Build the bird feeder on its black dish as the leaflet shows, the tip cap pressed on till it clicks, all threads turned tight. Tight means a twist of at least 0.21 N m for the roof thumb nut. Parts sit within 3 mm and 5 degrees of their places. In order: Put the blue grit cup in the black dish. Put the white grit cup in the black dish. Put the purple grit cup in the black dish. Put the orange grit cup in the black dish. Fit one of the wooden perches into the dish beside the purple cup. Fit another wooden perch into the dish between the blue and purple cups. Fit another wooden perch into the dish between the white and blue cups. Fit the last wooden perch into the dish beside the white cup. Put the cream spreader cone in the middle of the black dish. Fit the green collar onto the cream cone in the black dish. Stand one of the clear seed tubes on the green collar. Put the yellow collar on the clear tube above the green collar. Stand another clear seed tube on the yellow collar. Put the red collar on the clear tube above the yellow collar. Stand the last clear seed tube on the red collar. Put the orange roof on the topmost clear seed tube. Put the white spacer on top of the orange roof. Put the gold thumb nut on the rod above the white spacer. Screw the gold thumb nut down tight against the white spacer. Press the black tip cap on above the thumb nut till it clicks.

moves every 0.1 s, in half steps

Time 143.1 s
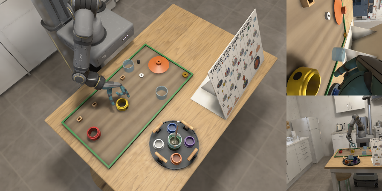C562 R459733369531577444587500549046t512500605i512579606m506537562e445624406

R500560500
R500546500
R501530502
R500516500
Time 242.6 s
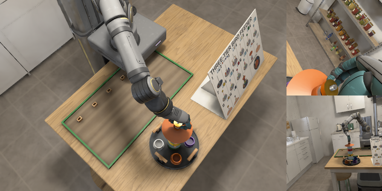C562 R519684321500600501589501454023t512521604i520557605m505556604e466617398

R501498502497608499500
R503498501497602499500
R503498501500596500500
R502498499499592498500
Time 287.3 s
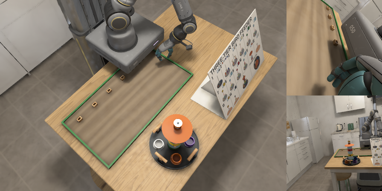C562 R510731428499600500401499483026t512520605i520559606m505559605e497616444

B453473500
B450471499
B453472499
B459477500
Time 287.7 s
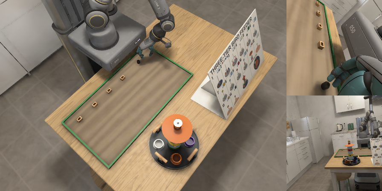C562 R486731432500600500401500483026t512520605i520559606m505559605e475616448

B470483500
B483491500
hold
hold
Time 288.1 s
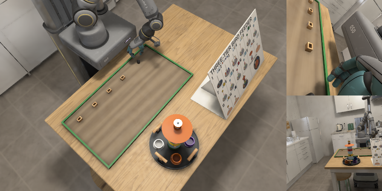C562 R477731434500600500401500483026t512520605i520559606m505559605e465616450

hold
hold
hold
hold
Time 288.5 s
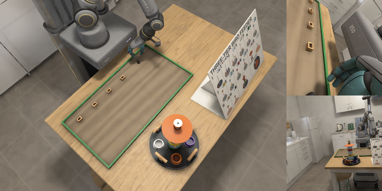C562 R477731434500600500401500483026t512520605i520559606m505559605e465616450

R501526497
R499552496500502500500e540536519
R499568496e551548528
R501566497e547550533
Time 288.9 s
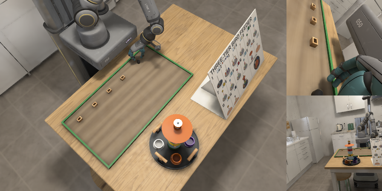C562 R477739434499600500401499484026t512520605i520559606m505559605e470621452

R501552497e535540529
R499538498e523530523
Re512518514
R499510498
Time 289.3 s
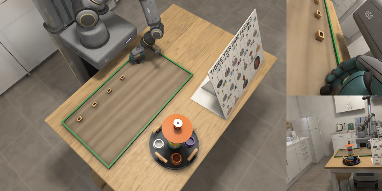C562 R477745434500600500401500484026t512520605i520559606m505559605e475626456

hold
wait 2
Rt500504500i500496500m500497500
Rt500506500i500494500m500495500
Ri500494500m500495500
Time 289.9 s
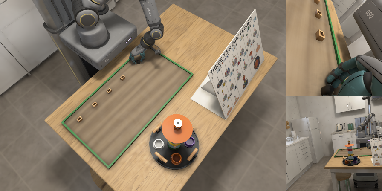C562 R477745434500600500401500484020t512523605i520556606m505556605e475627456

Rt500505500i500494500m500495500
Rt500504500i500494500m500495500
Rt500501500i500493500m500495500
Rt501502499i499497499m500499499
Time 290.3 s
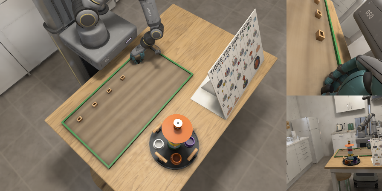C562 R477745434500600500401500484013t512525605i521550606m505551606e475627456

Rt501507498i499497499m500499499
R501498497t502512497i499497498m500498498
R501488497t501510497
R503474493500498500500i499495498m500496499
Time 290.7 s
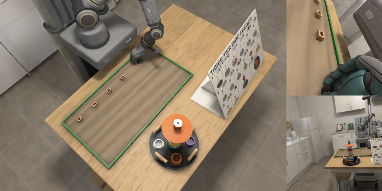C562 R477745434500600500401500484011t512527604i521551606m505551605e475627456

R511450466500484500500i498494498
R521428435500468500500
R530416406500456500500
R534416391500450500500
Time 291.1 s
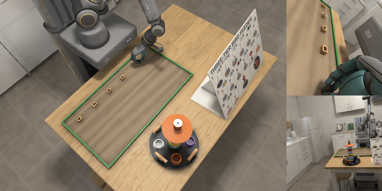C562 R480735426500600500404500471011t512527604i520550606m505551605e470621454

R537418385500448500500
R540420382500446500500
R541422380498446501500
R541422380498448501500
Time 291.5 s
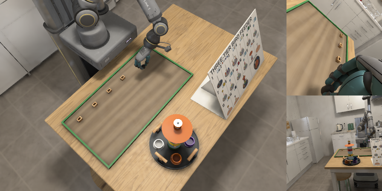C562 R487722408500600501416501445011t512527604i520550606m505551605e464615450

R541424380497448499500
R543424378499448498500
R541424377497446499500
R541424377498446501500
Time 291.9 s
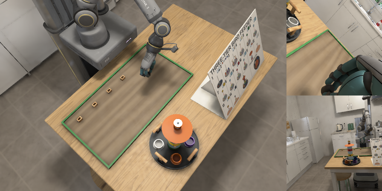C562 R493710389500600501435501424011t512527604i520550606m505551605e459612445

R541426377498446501500
R543426378500446500500
R541426377499448498500
R543426376499448498500
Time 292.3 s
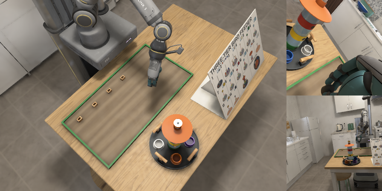C562 R500699370499600501460501408011t512527604i520550606m505551605e457611439

R543426376499446498500
R544426377497446499500
R544426377497446499500
R544428377499446498500
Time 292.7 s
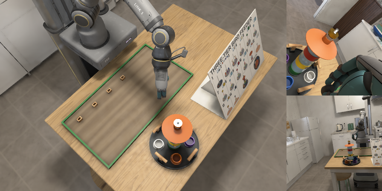C562 R507687351499600501488500401011t512527604i520550606m505551605e458613432

R546430376499446498500
R545430375499446498500
R548432375499446498500
R544438380499450498500
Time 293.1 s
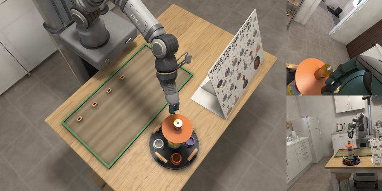C562 R515676332498600500517501401011t512527604i520550606m505551605e460619418

R532456412501464497500
R516476450499478496500
hold
hold
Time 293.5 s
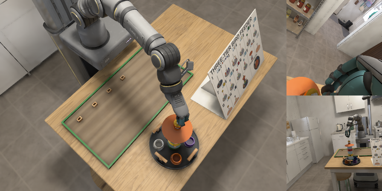C562 R519670321499600500533500406011t512527604i520550606m505551605e461627408

hold
hold
R500514500
R500528500
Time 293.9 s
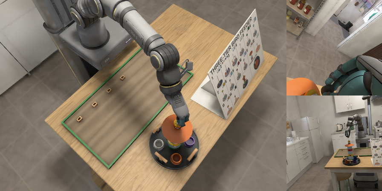C562 R519671321500600500533500406011t512527604i520550606m505551605e461627408

R500536500
R500534500
R500530500
R500524500
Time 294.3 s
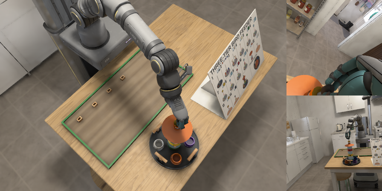C562 R519676321500600500533500406011t512527604i520550606m505551605e461627408

R500522500
R500518500
hold
hold
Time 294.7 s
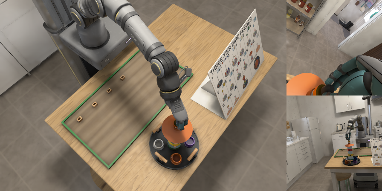C562 R519679321500600500533500406011t512526604i520550606m505551605e461627408

Rt501509498i500496499m500496498
hold
hold
R500502500t502515496i499493498m499494497
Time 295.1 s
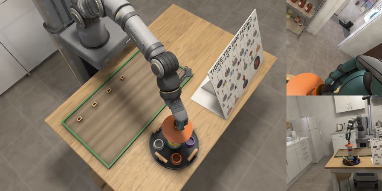C562 R519679321500600500533500406011t512526604i521550606m505550605e461627408

Rt503522492i498490496m499490495
R499504498t503523491i498489496
R499506498t503525489i497488495m500489494
R499508498t504528487i497487494m500487493
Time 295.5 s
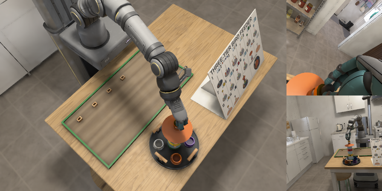C562 R519679321500600500533500406009t512528604i521549605m505550604e461627408

R501510497t504530486i496485494m499486493
R501512497
R501512497501500502500t505530485i496486494
Ri496486494
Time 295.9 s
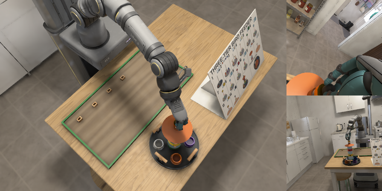C562 R519680321500600500533500406007t511529604i522548605m502549604e461627408

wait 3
R499504496
R499500496
R499496496
R499494496
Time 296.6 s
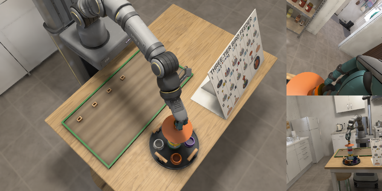C562 R519680322500600500533500406007t511529604i521548605m502549604e461627408

Rt505529486i496485493
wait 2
R499496496t502516494i498492497m502493497
Rt500501500i500501500m500500501
Rt500499500m499501500
Rt500499500i500502500m499501500
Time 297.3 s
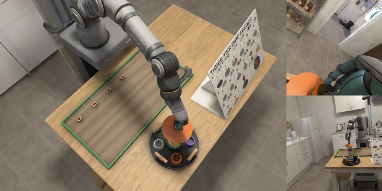C562 R519679321500600500533500406011t511526605i522549606m502550605e461627408

Rt500500499i500502500m499502499
R499500498t500499499i500503500m500503500
Rt501493499i499509500m501509500
Rt501487500i499514500m502515501
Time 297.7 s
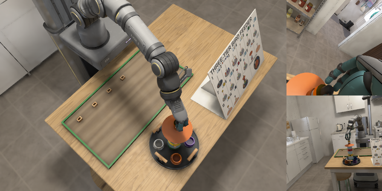C562 R519679321500600500533500406018t511523604i521554605m502554605e461627408

R500498500t501483500i499517500m502518500
R500494500t501489500m502512500
R500478500m502505500
R497460499t500499500
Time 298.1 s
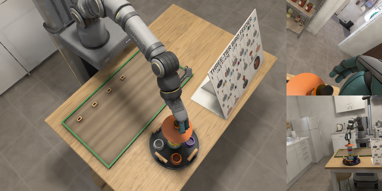C562 R519678321499600500533500406049t513508604i520570605m504571605e461627408

R489430498m501500500
R476408497
R451394495
R428398494
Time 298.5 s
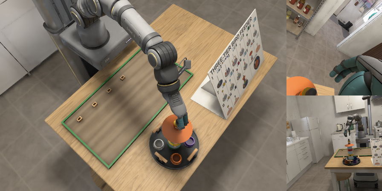C562 R516666321500600500533500406050t513508604i520570605m505571605e459625408

R417424492
R414458491
R416484490
R421494491
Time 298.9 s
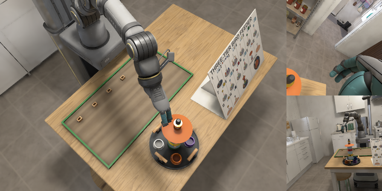C562 R503657319500600500533500406050t513508604i520570605m505571605e452619410

R443498495
hold
R487500499
hold
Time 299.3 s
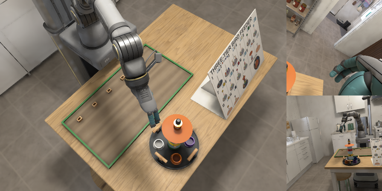C562 R496656319500600500533500406050t513508604i520570605m505571605e448616412

R499500498
hold
hold
hold
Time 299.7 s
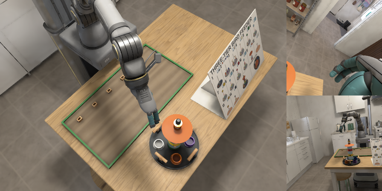C562 R495657319500600500533500406050t513508604i520570605m505571605e448616412

hold
hold
hold
hold
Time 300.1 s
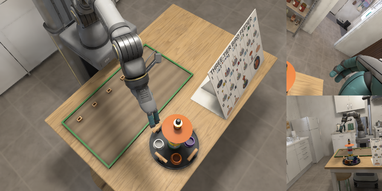C562 R496657319500600500533500406050t513508604i520570605m505571605e448617412

done
